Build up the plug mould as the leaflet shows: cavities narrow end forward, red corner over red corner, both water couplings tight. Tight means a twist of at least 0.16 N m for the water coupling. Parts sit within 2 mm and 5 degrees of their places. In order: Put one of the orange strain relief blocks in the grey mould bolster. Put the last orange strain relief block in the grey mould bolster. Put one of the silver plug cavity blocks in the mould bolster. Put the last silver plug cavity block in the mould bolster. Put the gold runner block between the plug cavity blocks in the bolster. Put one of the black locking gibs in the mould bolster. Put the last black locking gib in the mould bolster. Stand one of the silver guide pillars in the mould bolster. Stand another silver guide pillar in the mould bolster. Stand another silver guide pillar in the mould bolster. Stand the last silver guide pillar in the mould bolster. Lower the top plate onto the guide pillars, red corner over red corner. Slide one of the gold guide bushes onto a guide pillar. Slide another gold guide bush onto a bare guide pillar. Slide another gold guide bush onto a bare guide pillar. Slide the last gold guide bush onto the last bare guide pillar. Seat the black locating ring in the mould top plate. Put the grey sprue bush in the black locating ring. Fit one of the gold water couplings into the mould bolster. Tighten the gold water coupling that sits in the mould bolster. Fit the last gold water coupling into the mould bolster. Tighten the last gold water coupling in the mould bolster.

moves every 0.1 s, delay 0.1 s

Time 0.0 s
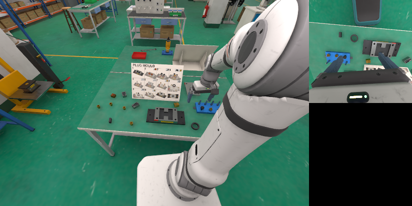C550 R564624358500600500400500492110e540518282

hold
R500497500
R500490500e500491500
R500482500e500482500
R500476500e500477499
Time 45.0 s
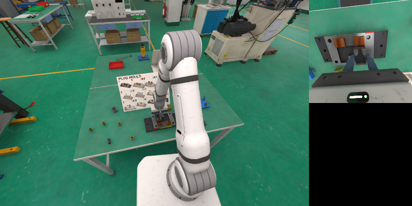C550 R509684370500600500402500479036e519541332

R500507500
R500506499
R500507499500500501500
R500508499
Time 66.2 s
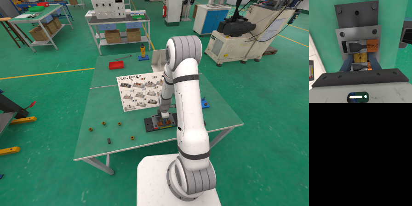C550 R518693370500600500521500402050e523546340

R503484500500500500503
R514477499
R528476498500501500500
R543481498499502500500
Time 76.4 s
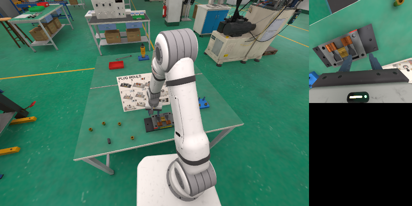C550 R497679370500600500401500511052e515539329

R448503473500522500500
R448503473500522500500
R447504473500522501500
R448504473500521501500
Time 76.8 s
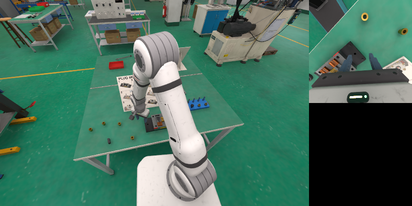C550 R476680359501600500409501542052e502539323

R448504473500521501500
R448503473500522501500
R448504473500522501500
R448505474499522501500
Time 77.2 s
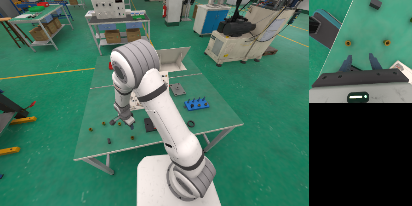C550 R454682348500600500426500568052e490542317

R447507474499521501500
R449509474500521501500
R452514476500518500500
R458518478500514500500
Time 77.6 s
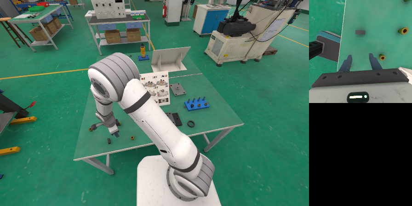C550 R433685337500600500450500587052e477547310

R469522484500508501500
R479523489500504501500
R490519495
R495513498
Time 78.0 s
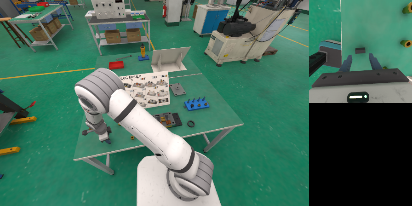C550 R421694331500600500460500592052e466556308

R499506500
hold
hold
hold
hold
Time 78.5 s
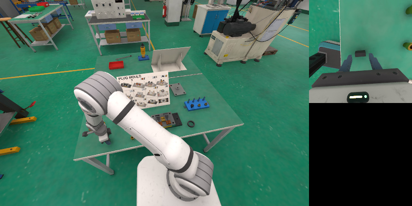C550 R421697330500600500460500591052e464559308

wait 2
R501504500
R501508500
R501509500
R500507500
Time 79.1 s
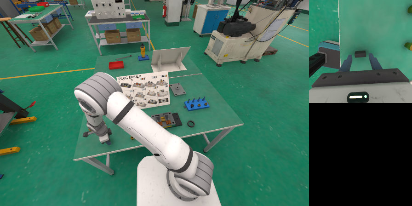C550 R421699330500600500460500591052e464560308

R501504500
R500502500
hold
R500500500500500500460
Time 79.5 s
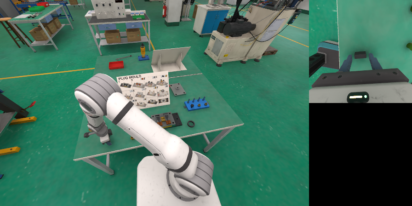C550 R421700330500600500460500591052e463561309

R500500500500500500460
R500499500500500500460
R500499500500500500460
hold
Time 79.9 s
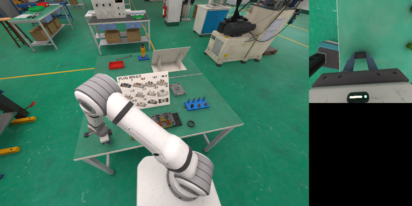C550 R421700330500600500460500591036e463561309

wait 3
R501493500
R504485501500499500500
R513476507500496500500
R524470514500492500500
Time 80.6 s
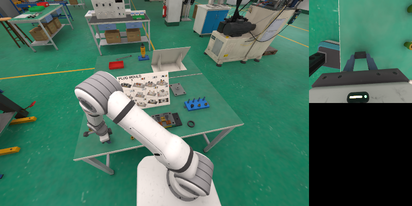C550 R422696331500600500459500591035e464559309

R535472520500486500500
R542477524500480500500
R545483526500477499500
R546486527500477499500
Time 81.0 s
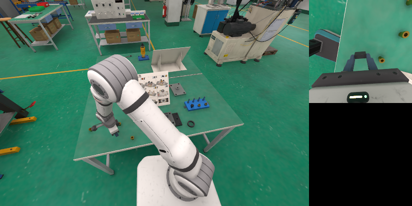C550 R437686340499600500439499579035e476549311

R547489527500477499500
R548490527500476499500
R548491527500476499500
R548491527500477500500
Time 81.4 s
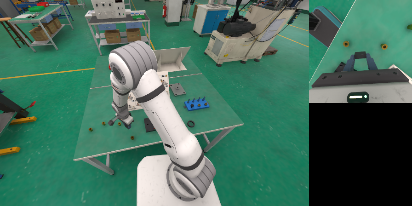C550 R456681351500600500416500554035e488543317

R548492527501477500500
R548492527501476499500
R547492528501476499500
R547492528500476499500
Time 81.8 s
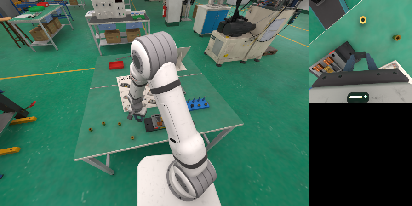C550 R476678362500600500403500523035e501539322

R548494528500477499500
R547497527500477499500
R543503525501481499500
R538508523501486499500
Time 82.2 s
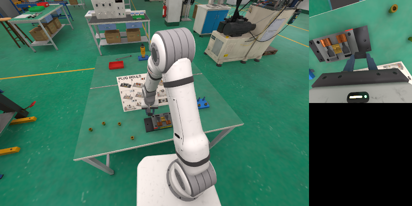C550 R495676373500600500400500491035e513538327

R529514517500491500500
R520517512500495500500
R510516506
R504511502
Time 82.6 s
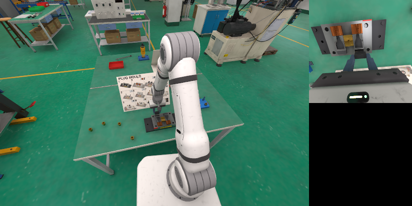C550 R506682380500600500402500479035e519542334

R501505500
hold
hold
hold
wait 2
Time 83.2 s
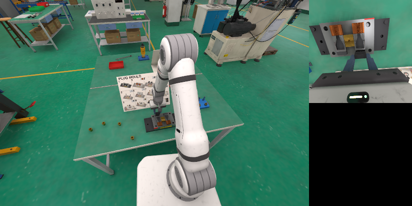C550 R507684380500600500402500479035e519544336

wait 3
R500503500
R500506499499500500500
R500508499
R500507500
R500507500
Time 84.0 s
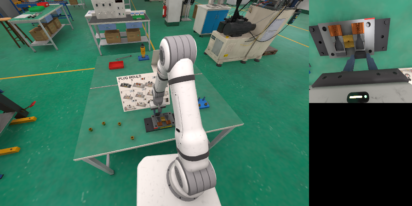C550 R507686380500600499402500479035e518545337

R500508500
R500510500
R500510500
R500509500
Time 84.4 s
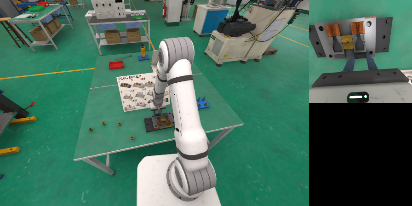C550 R507690380500600499402500479035e518548340

R500507500
hold
hold
hold
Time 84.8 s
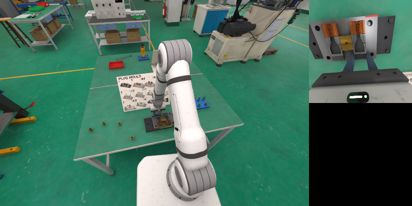C550 R507693380500600499402500479035e517550342

hold
R500501499500500499510
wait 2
R500500500
hold
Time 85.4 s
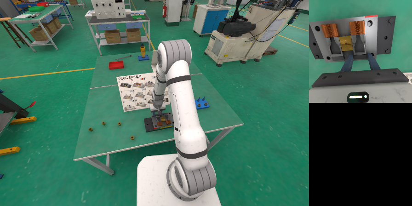C550 R507693380501600499402500479045e517550342

hold
R500493500
R502484501500500500483
R511475506
R523472512
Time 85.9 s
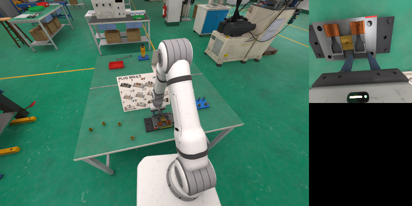C550 R507690380501600499402500479045e518548340

R536475519
R544481523
R548488526
R549492527
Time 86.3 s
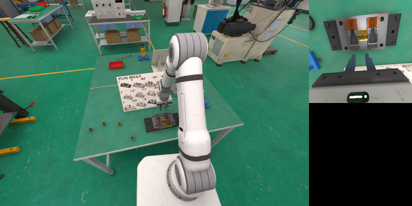C550 R520680387500600499402500479028e527543337

R550495527
R550496527
R550496527
R550496527
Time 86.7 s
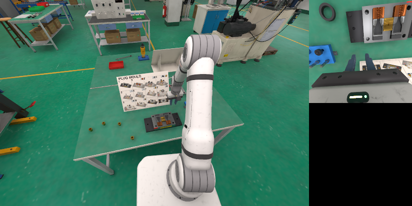C550 R541677398500600499402500479028e539546340

R550496527501500500500
R550499526
R548503525
R543507523
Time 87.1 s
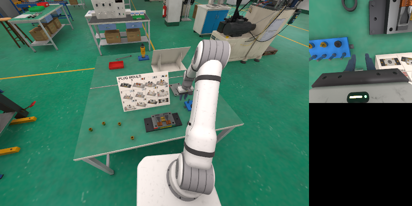C550 R562676409499600500402499479028e550552344

R533512518
R523516512
R513515507
R505511503
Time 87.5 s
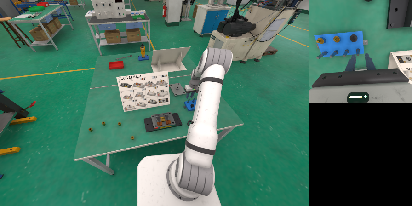C550 R576681417499600500402499479028e558561350

R501505500
hold
R500500500
hold
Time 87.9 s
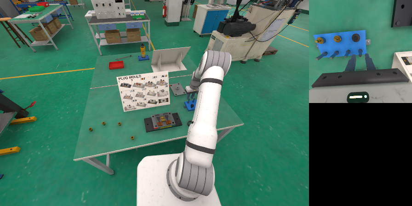C550 R578684418500600500402500479028e559563351

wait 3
R500504501
R500510501
R500517501
R500519501
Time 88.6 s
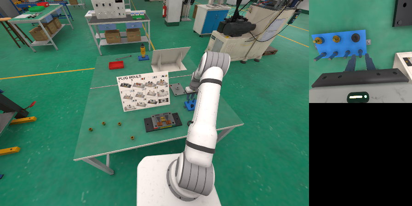C550 R578687418500600500402500479028e559564352

R500516500
R500510500
R500505500
hold
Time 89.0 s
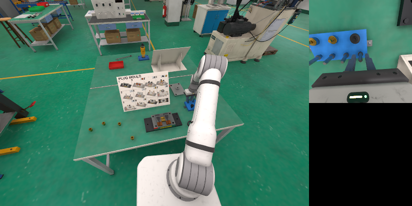C550 R578693418500600500402500479028e560568354

hold
R500499499500500500472
hold
hold
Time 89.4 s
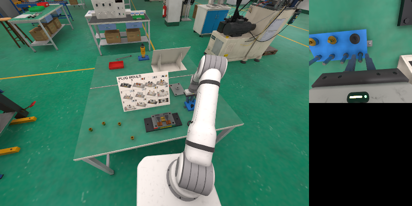C550 R578693418500600500402500479027e560569354

R500500500
hold
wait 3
R500493500
R499485499
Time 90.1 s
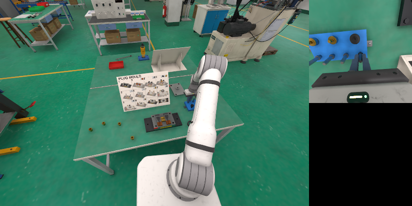C550 R578693418500600500402500479011e560569354

R494475496
R487471490
R474474480
R462480472
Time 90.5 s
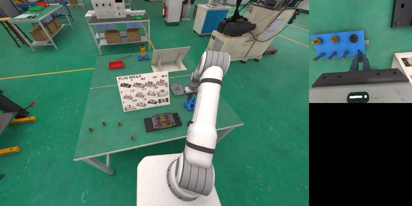C550 R575684416500600500402500479011e558562350

R456485467
R454489466
R454492465
R454493465
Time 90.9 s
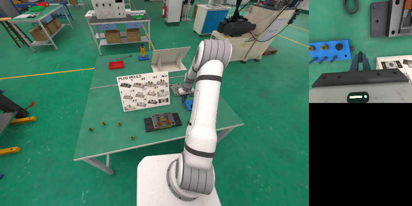C550 R558678404500600501402500479011e548549342

R456496466
R459499469
R466504475
R475509481
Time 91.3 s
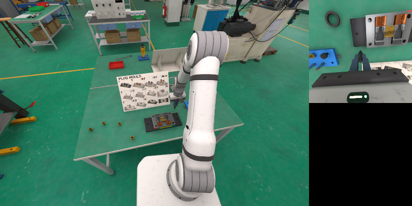C550 R540676390500600500402500479011e538542335

R486511489
R494510495
R498505499
hold
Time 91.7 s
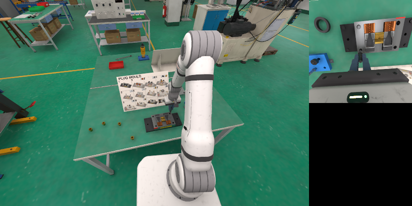C550 R533680384500600500402500479011e534542336

hold
hold
R500500500
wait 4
R500503499
R500507499501500500500
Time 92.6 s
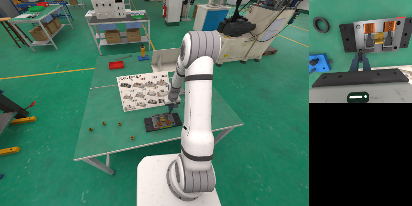C550 R533680384500600500402500479011e534542336

R500509499
R500508500
R500510500
R500513500
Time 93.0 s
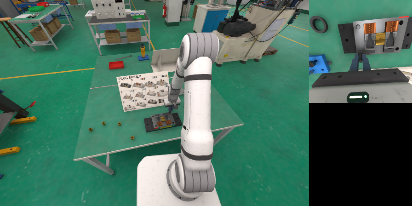C550 R533684384500600501402500479011e534544338

R500513500
R500509500
hold
hold
